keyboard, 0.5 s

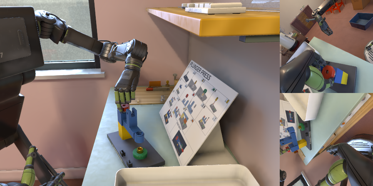R -270 402 498, 6 -17 98, 44 89 13, 96, tips 15 -12 123, 21 106 124, 4 106 125, -13 107 122, -28 104 102. L -69 352 757, 0 100 1, 38 -1 93, 20, tips 16 -22 124, 15 -71 125, 7 -43 65, -10 -41 57, -22 -41 52. Base. Camera 504, -1 37 93, 100 3 0

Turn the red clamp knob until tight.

L> f1 s1 k1 e10 z11 thumb 0 19 2 index -1 -19 2 middle 0 0 5 ring 0 0 3 little 0 0 4
